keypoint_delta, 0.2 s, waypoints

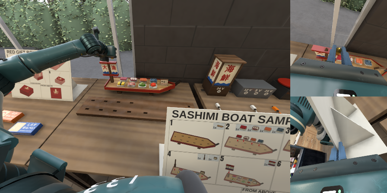R 446 310 81, -88 44 -18, 8 51 86, 3. L -193 213 630, 9 50 86, 99 0 -11, 17. Base. Head 20 40. Camera 1217, 0 64 77, 100 0 0

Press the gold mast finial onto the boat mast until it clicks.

R500500500500501504499497496 L494500503492500501508500499 B500500500 E500500
